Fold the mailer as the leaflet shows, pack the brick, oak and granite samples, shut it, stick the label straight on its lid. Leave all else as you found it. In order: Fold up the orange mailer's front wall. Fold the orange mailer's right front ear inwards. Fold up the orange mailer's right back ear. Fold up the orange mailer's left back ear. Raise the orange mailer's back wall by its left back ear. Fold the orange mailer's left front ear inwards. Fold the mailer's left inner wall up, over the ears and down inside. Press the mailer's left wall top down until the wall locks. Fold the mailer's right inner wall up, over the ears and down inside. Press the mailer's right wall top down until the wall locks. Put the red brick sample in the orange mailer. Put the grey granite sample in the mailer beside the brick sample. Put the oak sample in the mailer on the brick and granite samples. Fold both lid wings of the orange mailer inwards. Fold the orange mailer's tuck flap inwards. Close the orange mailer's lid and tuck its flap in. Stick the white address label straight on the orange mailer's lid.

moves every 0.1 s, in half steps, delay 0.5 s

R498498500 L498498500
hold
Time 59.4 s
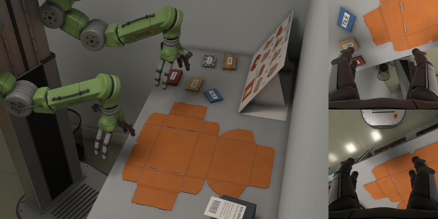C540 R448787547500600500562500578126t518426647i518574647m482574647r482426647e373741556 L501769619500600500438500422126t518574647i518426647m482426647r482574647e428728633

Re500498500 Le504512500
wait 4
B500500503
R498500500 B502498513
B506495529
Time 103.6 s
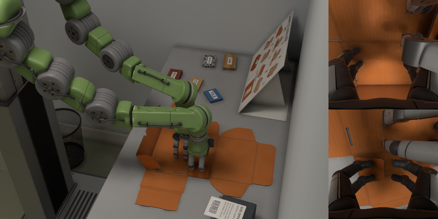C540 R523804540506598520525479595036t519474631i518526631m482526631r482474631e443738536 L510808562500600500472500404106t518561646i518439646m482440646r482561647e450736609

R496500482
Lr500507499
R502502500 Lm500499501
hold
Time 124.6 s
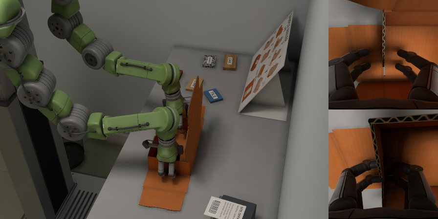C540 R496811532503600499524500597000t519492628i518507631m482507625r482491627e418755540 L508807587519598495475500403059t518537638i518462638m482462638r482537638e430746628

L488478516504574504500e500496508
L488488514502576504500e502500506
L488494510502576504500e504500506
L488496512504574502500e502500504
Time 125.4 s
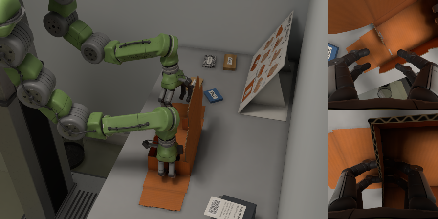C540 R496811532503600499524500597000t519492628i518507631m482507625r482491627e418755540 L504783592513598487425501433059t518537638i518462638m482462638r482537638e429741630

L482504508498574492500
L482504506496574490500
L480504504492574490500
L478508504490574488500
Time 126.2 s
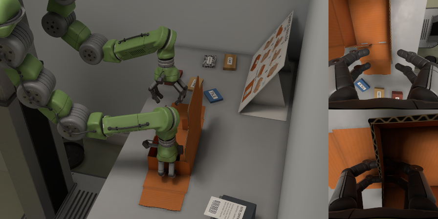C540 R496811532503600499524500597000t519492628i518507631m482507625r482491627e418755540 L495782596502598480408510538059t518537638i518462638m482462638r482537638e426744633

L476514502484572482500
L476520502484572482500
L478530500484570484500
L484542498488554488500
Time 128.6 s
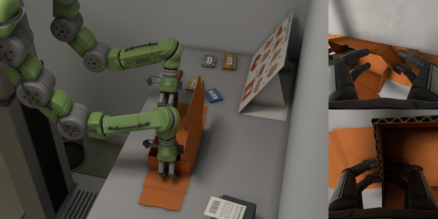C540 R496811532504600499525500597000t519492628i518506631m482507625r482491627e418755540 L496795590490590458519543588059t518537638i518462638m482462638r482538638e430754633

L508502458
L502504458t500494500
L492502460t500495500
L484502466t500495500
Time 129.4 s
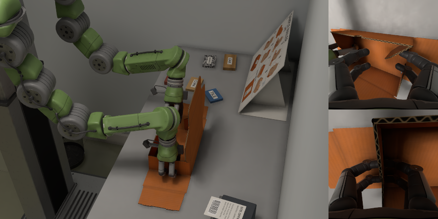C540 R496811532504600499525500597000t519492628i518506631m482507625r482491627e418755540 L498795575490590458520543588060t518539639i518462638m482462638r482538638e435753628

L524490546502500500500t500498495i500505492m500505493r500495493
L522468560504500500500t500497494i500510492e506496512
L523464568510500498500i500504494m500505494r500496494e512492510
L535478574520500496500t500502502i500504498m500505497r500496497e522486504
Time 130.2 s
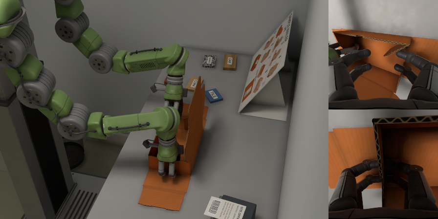C540 R496811532504600499525500597000t519492628i518506631m482507625r482491627e418755540 L500790582491591459520542588047t518533633i518469631m482467632r482533632e435752631

L531536578512500498500t500496496
L523546576t500498498i500502499m500503499r500497499
L517556568t500491496i500515494m500516494r500485494
L516564552t500499500i500499500m500499500r500501500
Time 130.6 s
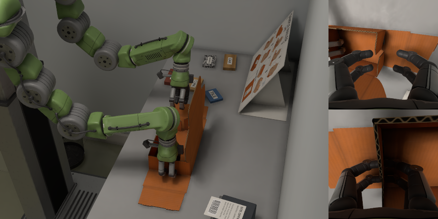C540 R496811532504600499525500597000t519492628i518506631m482507625r482491627e418754540 L507788597494596472521529594045t518534636i518473630m482471631r482529630e440750631

L510562532m500495502r500505502
L506548512
L504530500502500498500
L502514496
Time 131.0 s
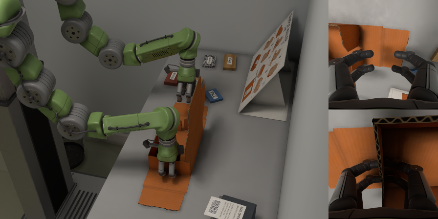C540 R496811532504600499525500597000t519492628i518506631m482507625r482491627e418754540 L513795614495598480521520596040t518529631i518473630m482473630r482527630e443751634

hold
hold
hold
L514512496502504500500
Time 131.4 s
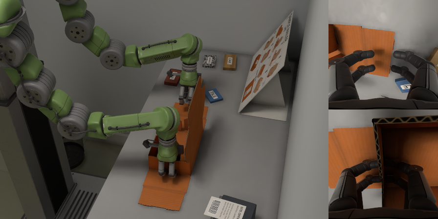C540 R496811532504600499525500597000t519492628i518506631m482507625r482491627e418754540 L515807622495598480521520596038t518528631i518473630m482474630r482527630e443753637

L522522496502506500500
L518522494
L506514494
L500506490
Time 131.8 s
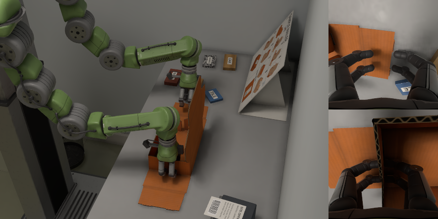C540 R496811532504600499525500597000t519492628i518506631m482507625r482491627e418754540 L515808622496598481521519596040t518528631i518472630m482472631r482528630e442754637

L498504486
L500504488
L502504492
L502502492
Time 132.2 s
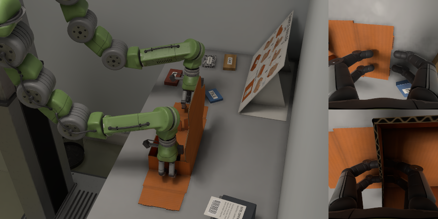C540 R496811532504600499525500597000t519492628i518506631m482507625r482491627e418754540 L518812621495598482524519595040t518528630i518472630m482472631r482528630e445753636

L502498494
L502496494t500498500
L502494494t500502501i500501500m500501500
L502490492t500500501i500504499m500505498r500495498
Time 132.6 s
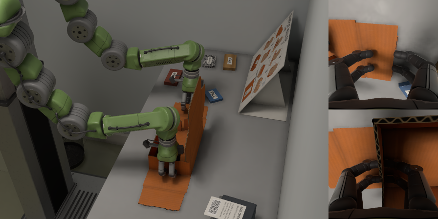C540 R496811532504600499525500597000t519492628i518506631m482507625r482491627e418754540 L517812620495598482524518595040t518528630i518472630m482472631r482528630e444754636

L500486490t500498500i500506499m500506498r500493498
L500482486t500497498m500505498
L498480482t500496498i500504499m500504499r500491497
L496476474i500503499m500503499r500490497
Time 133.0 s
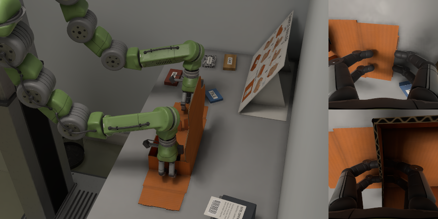C540 R496811532504600499525500597000t519492628i518506631m482507625r482491627e418754540 L517811619495598482524518595042t518530631i518472630m482472631r482529631e444754636

L496472468t500495498m500503499
L494472462t500496499i500499500m500499500r500491498
L492474456498502502500
L490478450
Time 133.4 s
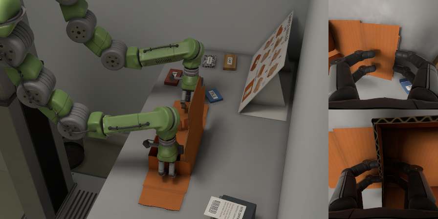C540 R496811532504600499525500597000t519492628i518506631m482507625r482491627e418754540 L517808619496598482524518595039t518531632i518477629m482478629r482530631e444753635

L488484444
L488492444
L488500446t500496501
L480512454488502504500t500499501i500499500m500498501r500498501
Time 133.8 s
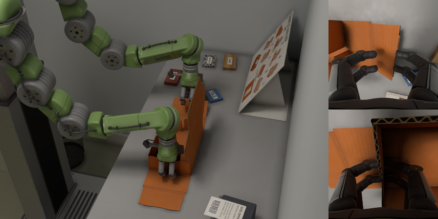C540 R496811532504600499525500597000t519492628i518506631m482507625r482491627e418754540 L516801616496599483523517596037t518532631i518479629m482480628r482531631e444752634

L472522464480500506500i500498501m500497502r500501502
L464534472478500508500t500502502i500497501m500497501r500503502
L462542474480500508500m500497501r500505503
L478538472486500504500t500503502i500496501m500496501r500506502
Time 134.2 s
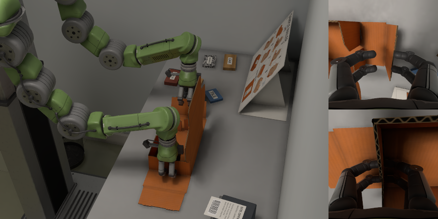C540 R496811532504600499525500597000t519492628i518506631m482507625r482491627e418754540 L514794606496599483524517596033t518527628i518478629m482479628r482525628e444750631

L490540476t500502501r500505502
L496540482t500502501i500497501r500505502
L498544488m500497503
L498546492m500495507
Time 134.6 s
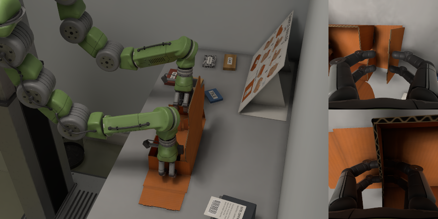C540 R496811532504600499525500597000t519492628i518506631m482507625r482491627e418754540 L508797598493596473524528593033t518525629i518476629m482476630r482523629e440752631

L498546494i500499501
Lm500494512r500500501
L498538496m500494515r500499500
L500524500i500499500m500493516r500498499
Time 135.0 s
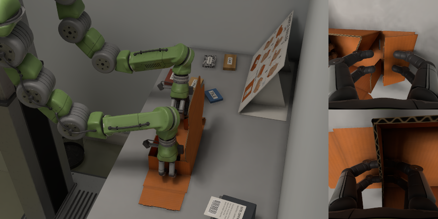C540 R496811532504600499525500597000t519492628i518506631m482507626r482491627e419754540 L505802594493594466524534591039t518528630i518473630m482476625r482528631e436754632

L500508504m500493517
L502494512510500508500m500492515
L506484520512500506500t500497500i500503500m500496508r500497500e514494498
L514480538516500502500t500495500i500505500m500504499r500495500e514494500
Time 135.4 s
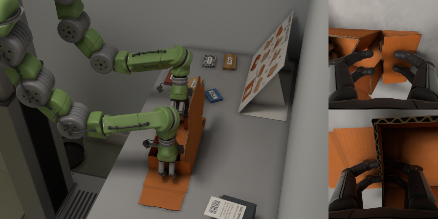C540 R496811532504600499525500597000t519492628i518506631m482507626r482491627e419754540 L505804593495593464525536590040t518528630i518472631m482476620r482530631e435755632

L520484554522500498500m500506495e512492502
L518498552522500496500t500502500m500505496e508496500
L514506540520500498500t500501499i500502498m500494501r500498499e504500500
L512510530516500498500t500496498i500507497m500498498r500493497
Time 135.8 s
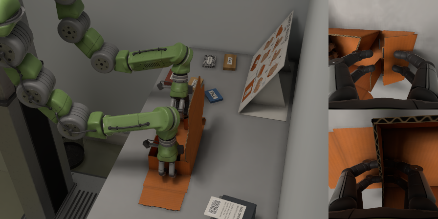C540 R496811532504600499525500597000t519492628i518506631m482507625r482491627e419754540 L505802595494594466524535591041t518528631i518471631m482472633r482528631e436754633

L510508522514500498500t500493498i500508497m500501497r500492497
L506506512t500499501i500499501m500505498r500501501
hold
Lm500502501
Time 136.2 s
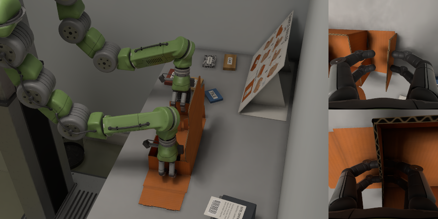C540 R496811532504600499525500597000t519492628i518506631m482507625r482491627e418755540 L508799605495597478524523594033t518524631i518476631m482476631r482524631e438753633

hold
hold
hold
L504502498
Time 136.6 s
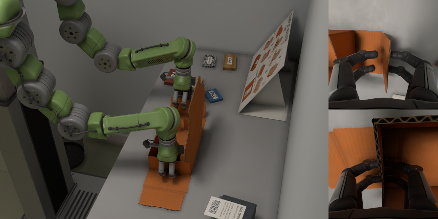C540 R496811532504600499525500597000t519492628i518506631m482507625r482491627e418755540 L509800610496599487524514596023t518521629i518482628m482475629r482518628e438754633

hold
hold
L504502498
hold
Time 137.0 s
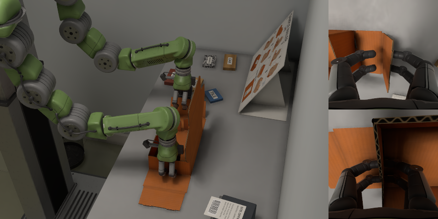C540 R496811532504600499525500597000t519492628i518506631m482507625r482491627e418755540 L509800611496599487524514596030t518523631i518477630m482477630r482523630e438754633

hold
L502506510t500498500i500501500m500501500r500499500
L500508518500498500500t500494498i500506498m500507498r500493498
L500506514t500497500i500502500m500502500r500498500
L502504504t500496501i500504501m500504501r500496501
L504502498500500500500t500498501i500504501m500504501r500496501
Lt500497500
L502502498t500497500i500505500m500505500r500495500
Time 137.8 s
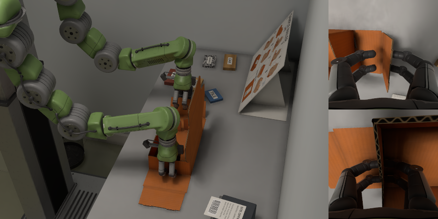C540 R496811532504600499525500597000t519492628i518506631m482507625r482491627e418755540 L509800611496599487524514596030t518523631i518477630m482477630r482523630e438754633

Lt500496500i500505500m500505500r500495500
Li500505500m500505500r500495500
Lt500496500i500505500m500505500r500495500
Lt500496500i500505500m500505500r500495500
